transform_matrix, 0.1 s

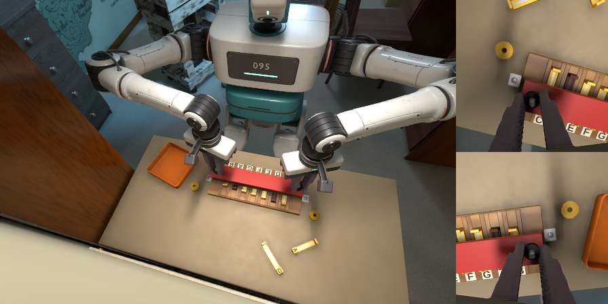R 409 -82 86, 0 0 -100, -27 -96 0, 21. L 411 166 86, 0 0 -100, 40 -92 0, 21. Base. Camera 704 79 715, -49 -19 -85, -25 97 -7
right matrix: 0.962 -0.275 0.003 0.409 -0.275 -0.962 0.000 -0.082 0.002 -0.001 -1.000 0.086; gripper: 0.021
left matrix: 0.915 0.402 -0.002 0.411 0.402 -0.915 0.001 0.166 -0.002 -0.002 -1.000 0.086; gripper: 0.021
base: 0.000 0.000 0.000

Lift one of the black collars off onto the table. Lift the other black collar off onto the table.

right matrix: 0.962 -0.274 0.003 0.409 -0.274 -0.962 0.000 -0.082 0.003 -0.001 -1.000 0.091; gripper: 0.001
left matrix: 0.915 0.403 -0.003 0.411 0.403 -0.915 0.001 0.166 -0.002 -0.002 -1.000 0.091; gripper: 0.000
